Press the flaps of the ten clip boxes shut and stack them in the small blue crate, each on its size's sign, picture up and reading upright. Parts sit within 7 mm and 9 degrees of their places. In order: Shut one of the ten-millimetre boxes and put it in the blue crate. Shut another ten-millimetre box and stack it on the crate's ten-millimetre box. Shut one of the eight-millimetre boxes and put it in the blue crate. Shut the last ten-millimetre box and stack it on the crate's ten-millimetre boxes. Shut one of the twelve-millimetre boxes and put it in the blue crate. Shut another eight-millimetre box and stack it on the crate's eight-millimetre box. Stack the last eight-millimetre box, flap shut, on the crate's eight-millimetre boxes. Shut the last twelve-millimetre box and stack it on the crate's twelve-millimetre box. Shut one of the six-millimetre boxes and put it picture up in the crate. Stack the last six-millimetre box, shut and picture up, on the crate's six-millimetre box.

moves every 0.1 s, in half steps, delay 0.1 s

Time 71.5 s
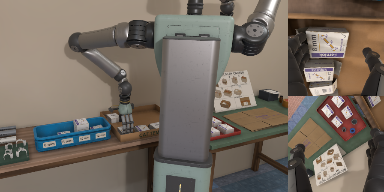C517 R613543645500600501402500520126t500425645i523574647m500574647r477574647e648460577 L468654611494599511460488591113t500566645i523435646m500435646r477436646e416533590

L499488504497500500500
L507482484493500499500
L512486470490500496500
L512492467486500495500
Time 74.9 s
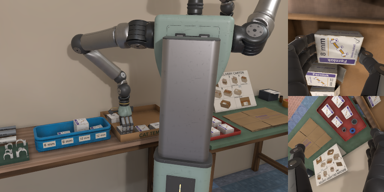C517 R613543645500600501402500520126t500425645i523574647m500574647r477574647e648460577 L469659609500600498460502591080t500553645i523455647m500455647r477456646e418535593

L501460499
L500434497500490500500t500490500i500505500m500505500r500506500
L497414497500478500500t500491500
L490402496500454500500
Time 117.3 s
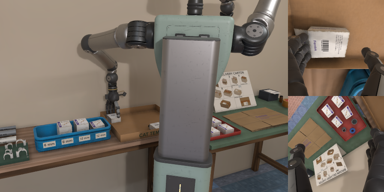C517 R613543645500600501402500520126t500425645i523574647m500574647r477574647e648460577 L449653654505599489550488414108t500564645i523438646m500438646r477438647e428536606

L507498487
L510496481501500501500
L504488493506500503500
L496482510510500504500
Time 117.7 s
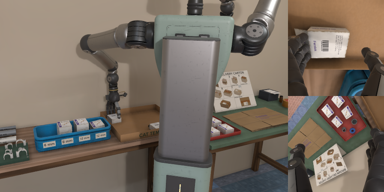C517 R613543645500600501402500520126t500425645i523574647m500574647r477574647e648460577 L450653652504599490550489414108t500564645i523438646m500438646r477438647e427536605

L490484519514500508500
L490490519517500511500
L495494511513498507500
hold
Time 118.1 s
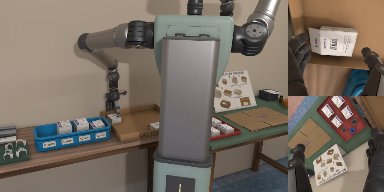C517 R613543645500600501402500520126t500425645i523574647m500574647r477574647e648460577 L448650656498600500550501413108t500564645i523438646m500438646r477438647e424534603

hold
hold
L500510500
L500520500
L500528497
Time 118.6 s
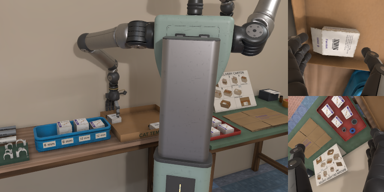C517 R613543645500600501402500520126t500425645i523574647m500574647r477574647e648460577 L447651657498600501551502414108t500564645i523438646m500438646r477438647e424535603

L500532497
L501530499500500500500
L503524497t500498500i500502500m500503500r500501500
Lt500494500i500506500m500506500r500505500
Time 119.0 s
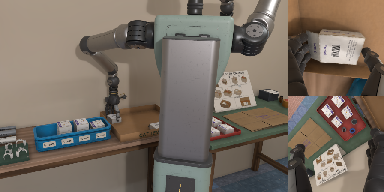C517 R613543645500600501402500520126t500425645i523574647m500574647r477574647e648460577 L447658657498600501551502414108t500564645i523438646m500438646r477438647e427538605

L503502494t500491500i500509500m500509500r500508500
Lt500489500i500511500m500511500r500510500
L503496494t500501500i500512500m500512500r500511500
L503496494t500505500i500506500m500506500r500512500
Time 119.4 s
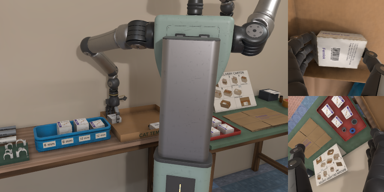C517 R613543645500600501402500520126t500425645i523574647m500574647r477574647e648460577 L447660657498600501550502414093t500557645i523446646m500446646r477445647e427539605

L503496494501500501500i500506500m500501500r500505500
L504498493i500505500r500505500
L504498493t500494500i500502500m500503500r500501500
L504498493t500489500i500503500m500506500r500503500
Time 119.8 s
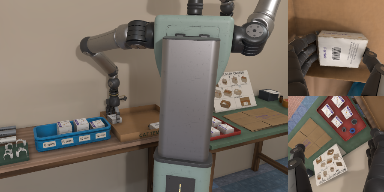C517 R613543645500600501402500520126t500425645i523574647m500574647r477574647e648460577 L448660656497600502550503414093t500562645i523454646m500451646r477454647e427539604

Lt500486501i500505500m500508500r500504500
Lt500490501i500506500r500505500
L501496499t500490500i500508500m500509500r500507500
Lt500490500i500508500
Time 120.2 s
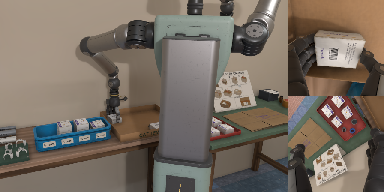C517 R613543645500600501402500520126t500425645i523574647m500574647r477574647e648460577 L448660655497600502550503414081t500554645i523456646m500456646r477456647e426539604

Li500508500
L500494497t500489500
L500478497e497486500
Rt500501500i500499500m500499500r500499500 L501458499500504500500e493474499
R497502494t500505500i500495500m500495500r500495500 L501440499500520500500e486474489
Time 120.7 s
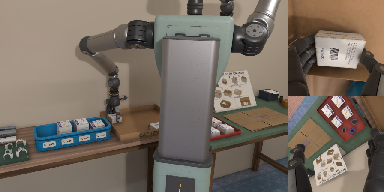C517 R613543645500600501402500520126t500425645i523574647m500574647r477574647e648460577 L448658655497600502550503414079t500554645i523457647m500457646r477457647e426537604

R493506493501500501500t500508500i500492500m500492500r500492500 L500428497501540501500e483470486
R489510492503502503500t500510500i500490500m500490500r500490500 L499428496501564501500
R480516489503502506500t500510500i500489500m500489500r500489500 L499432499501586501500
R460530484506504511500t500508500i500489500m500489500r500489500 L500440497501596501500
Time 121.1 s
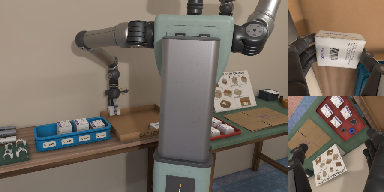C517 R611545644499600501402499521116t500432645i523566647m500566647r477566647e649461577 L448644655498600503523503403079t500554645i523457647m500457646r477457647e421530600

R439546477509506517500t500507499i500489499m500489499r500489499 L501446499500596500500
R422560472513508524500t500506499i500489499m500489499r500489499 L503452497499596501500
R410570469519510529500t500506500i500489500m500489500r500489500e551558508 L504456496501598501500
R409572468520510534500t500507499i500489500m500489500r500489500e548562508 L507464493501598501500
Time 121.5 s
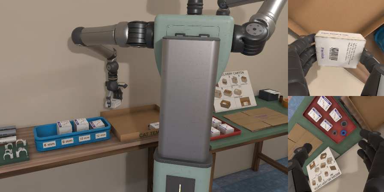C517 R598555641487599508404485525094t500441645i523552646m500552646r477552646e657468579 L448632655500600503452503412079t500554645i523457647m500457646r477457647e418526596

R409570465520512536500t500509499i500489500m500489500r500489500e544570512 L510470490500596503500
R406574465522514541500t500510500i500488500m500488500r500488500e540580516 L514472488501598501500
R406572468523512542500t500510500i500495500m500495500r500495500e532586522 L517476488500596500500
R406572465525512543500t500510500i500495500m500495500r500495500e522600529 L520482486501596501500
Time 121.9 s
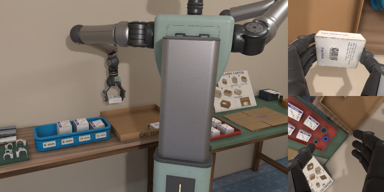C517 R577571634463590525415457529073t500449645i523540646m500540646r477540646e666483581 L451626653502600502405503469079t500554645i523457647m500457646r477457647e417523594

R405574463526514545500t500510500i500497500m500497500r500497500e513622535 L522486483501596501500
R415566468525514541500t500510500e506636531 L521490481499586501500
R422562469522512538500t500502500i500498500m500498500r500498500e503654520 L525492483499582501500e510494513
R425558472520510536500t500504500i500496500m500496500r500496500e497670506 L525494483501578501500e510490513
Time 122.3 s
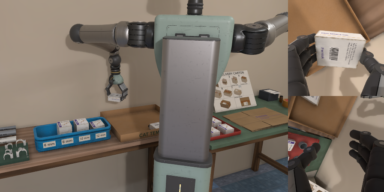C517 R555585628442568544436428527058t500459645i523535647m500535647r477535647e668507589 L455623651503600500407503538079t500554645i523457647m500457646r477457647e417523594

R429558473520512534500t500502500i500499500m500499500r500499500e484678493 L527496481501574501500
R432560473520512531500e463682484 L526500478500570500500
R426562473522512532500t500503500i500501500m500501500r500501500e439684474 L528498480500576500500
R419566472520512534500t500502500 L531500477500582500500
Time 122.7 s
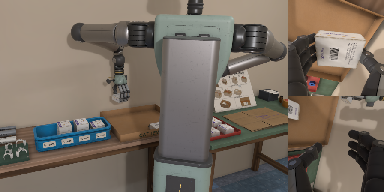C517 R539597623432545557458411521053t500462645i523533647m500533647r477533647e664544589 L461623647502600498442503582079t500554645i523457647m500457646r477457647e418521596

R413572469522512532500 L533500474500588500500
R406574468523512534500 L538500470501592501500
R400574468522512532500e366624443 L543498467503594500500
R399572469520510528500e360598443 L546500467501594499500
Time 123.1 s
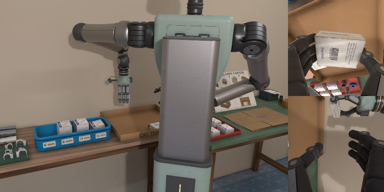C517 R520612618429519568483402510052t500464645i523533647m500533647r477534647e643579579 L468623642501600497505503600079t500554645i523457647m500457646r477457647e420521599

R399560489516508521500e366568451 L545500468500586500500
R406540520509504511500e384536474 L542500471500570500500
R427520538503502506500e418510496 L532498478500548500500
R453508538 L521500484500528500500
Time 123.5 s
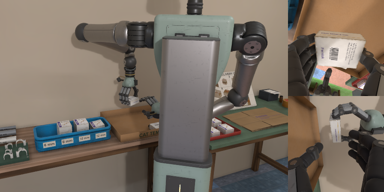C517 R499624617432500573500400500052t500464645i523534647m500534647r477534647e615594569 L477623636499600497563502577079t500554645i523457647m500457646r477457647e423521603

R476500524 L513498490500512500500
R493498507 L507496493500504500500
hold
hold
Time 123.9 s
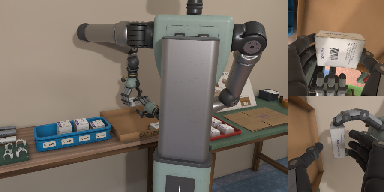C517 R492626623432499574501400500052t500464645i523534647m500534647r477534647e608595570 L480624634499600497573503568079t500554645i523457647m500457646r477457647e424522604

hold
hold
hold
R501496496 L501498499
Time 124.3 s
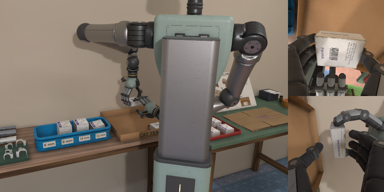C517 R492626623432500574501400500052t500464645i523534647m500534647r477534647e608595570 L480623634499600497573503568079t500554645i523457647m500457646r477457647e424522604

hold
hold
hold
R494498506
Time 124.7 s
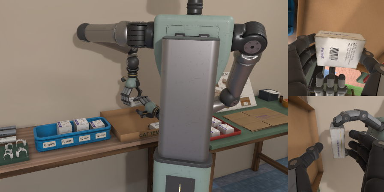C517 R492625622432500574501400500052t500464645i523534647m500534647r477534647e608594570 L480623634499600497573503568079t500554645i523457647m500457646r477457647e424522604

R488498516t500502500i500498500m500498500r500498500
R481498523t500505500i500495500m500495500r500495500
R476498527t500509500i500491500m500491500r500491500
R479498524t500511500i500489500m500489500r500489500
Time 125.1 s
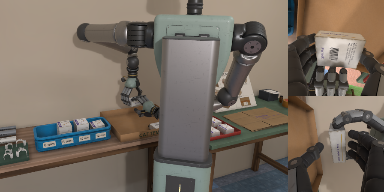C517 R488625627432500574501400500047t500466645i523531647m500531647r477531647e605594571 L480623634499600497573503568079t500554645i523457647m500457646r477457647e424522604

R485498519t500506500i500497500m500497500r500497500
R492500509t500503499m500499500r500499500
Rt500504498i500499499m500499499r500499499
Rt500505498i500497499m500497499r500497499
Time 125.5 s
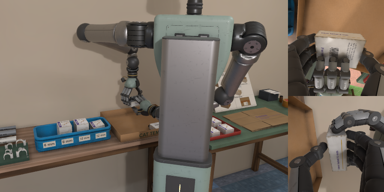C517 R485625631432500574501400500035t500474645i523526647m500526647r477527647e601593571 L480624634499600497573503568079t500554645i523457647m500457647r477457647e424522604

hold
Rt500506499i500495499m500495499r500494499
Ri500495499m500495499
Ri500495499m500494499 Lt500491501i500505500m500506500r500504500
Rt500504499i500495499r500494499 Lt500497500i500502500m500502500r500501500
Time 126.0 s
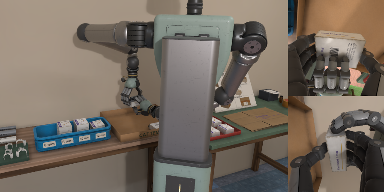C517 R485625630432500574501400500029t500478643i523525646m500525646r477525646e601593571 L480624634499600497573503568079t500554645i523457647m500457647r477457647e424522604

Lt500501500i500499500m500499500r500499500
Rr500495499 L503494497
L501492499t500501500i500499500m500499500r500499500
L500488497t500501500i500499500m500499500r500499500
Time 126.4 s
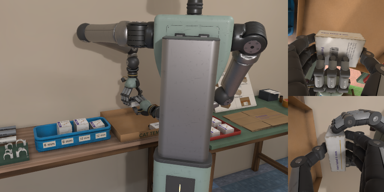C517 R485625630432500574501400500028t500478644i523523646m500524646r477524646e601593571 L480623634499600497573503568082t500556645i523456647m500456647r477456647e424522604

R501498499503500497500t500506498 L500482497t500503500i500497500m500497500r500497500
R501496499513500487500 L500464497t500506500i500491500m500492500r500491500
R503496497526500473500e495486520 L501446496t500507500i500488500m500488500r500488500
R503498497543500453500 L501442496t500503500
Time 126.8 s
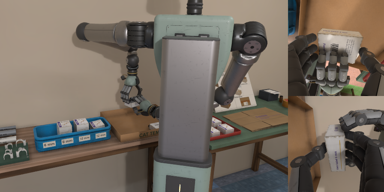C517 R485625631432500574496400496028t500478644i523523646m500523646r477523646e601593572 L480619634499600497573502568087t500558645i523453647m500453647r477453647e423520603

R501498499560500435500e492486520 L500450497501500501500t500499500e499474496
R501498499569500425500e492492511 L500470497e500476500
R501498499574500421500e494494509 Lt500498500e501488501
R501496499576500418500e497500500
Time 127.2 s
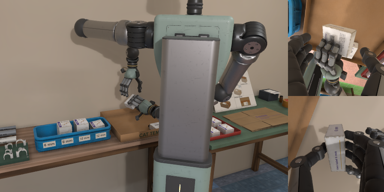C517 R485625630433500574454421458028t500478644i523523646m500523646r477524646e599590576 L480609634499600498573502568099t500560645i523443647m500443647r477443647e422515602

R501498496576500418500e499502496 L501498499
R501498496576500418500e497500500 L501498499501500501500
R500498497575500419500e499500499
R501498499575500419500e500500497
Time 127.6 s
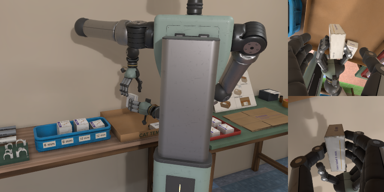C517 R485625630433500574426495433028t500478644i523523646m500523646r477524646e599590576 L480609634499600498573502568098t500559645i523443647m500443647r477443647e422515602

R503498497576500418500e500498500
R503498497576500418500e499498501 L501498496503500500500
R500498497575500419500e499500499
R500498497569500425500e500502497
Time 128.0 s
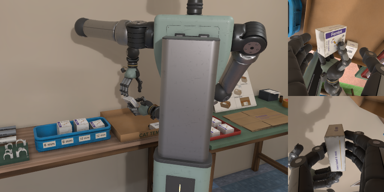C517 R485625631433499574448572453028t500478644i523523646m500523646r477524646e599590576 L480609634499600499573501568098t500559645i523443647m500443647r477443647e422515602

R501498496562500432500e501502496
R503498497547500448500e501502496
R503498500531500468500
R501498499515500484500
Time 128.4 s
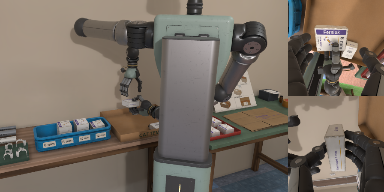C517 R485625630433500574492599493028t500478644i523523646m500523646r477524646e599591575 L480609634499600500573501568098t500559645i523443647m500443647r477443647e422515601

hold
hold
hold
L497514492501500499500
